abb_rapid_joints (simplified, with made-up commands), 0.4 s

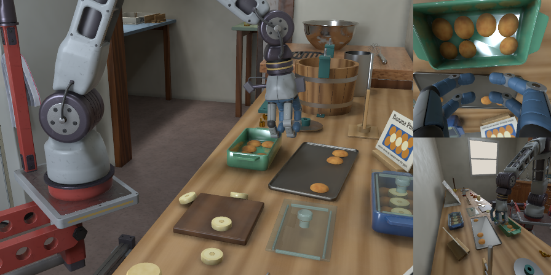R joints 42 16 111 -3 44 -70, 698 -352 60, 8 -13 -99, 86 51 0, 22, tips 18 -19 131, 18 19 130, -18 19 131, -18 -20 131. Torso joints 226. Base. Camera -67 -1044 422, 57 75 -34, 79 -61 -1
MoveAbsJ [41.8,16.0,111.3,-3.5,44.1,-70.2], v10, fine, tool0;
g_MoveTo 22.3;
Set_thumb [18.5,-19.1,130.6];
Set_index [18.4,19.2,130.5];
Set_middle [-18.4,18.9,130.6];
Set_ring [-18.4,-19.7,130.8];
Set_torso [226.4];
Set_base [0.0,0.0,0.0];

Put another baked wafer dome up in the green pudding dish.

MoveAbsJ [41.1,30.7,87.8,-0.8,59.0,-67.4], v300, fine, tool0;
g_MoveTo 22.4;
Set_thumb [18.5,-19.0,130.8];
Set_index [18.4,19.0,130.4];
Set_middle [-18.4,19.0,130.5];
Set_ring [-18.4,-19.8,130.8];
Set_base [-0.2,-0.2,0.0];
